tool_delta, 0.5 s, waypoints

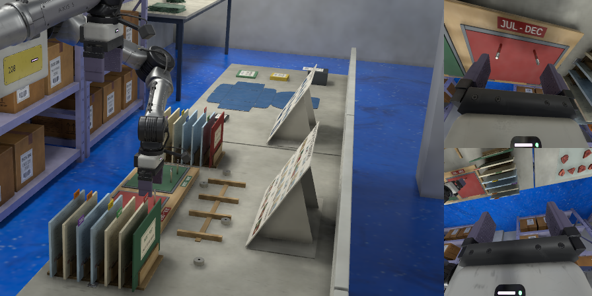R -230 322 1369, 0 100 0, -20 0 -98, 94. L -163 753 1783, 1 100 -1, -19 -1 -98, 94. Base. Camera 862, 2 33 94, 100 -6 0

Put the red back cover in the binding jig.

R500500500 L500500557500500500500 B500500500
